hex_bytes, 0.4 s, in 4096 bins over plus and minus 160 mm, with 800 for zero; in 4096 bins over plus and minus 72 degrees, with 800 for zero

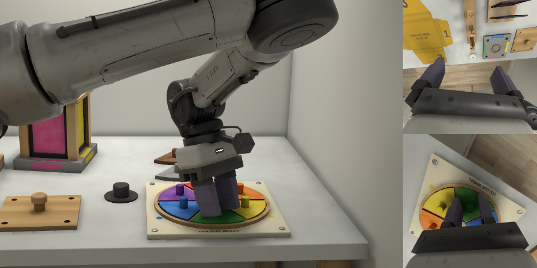R 40 383 911, 25 94 -24, -71 0 -71, 34. L -564 131 972, 2 100 1, 98 -1 -18, 94. Camera 420, 1 28 96, 100 -3 0

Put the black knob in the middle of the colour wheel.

7CF81476680D7F37D876A800800800800800800000
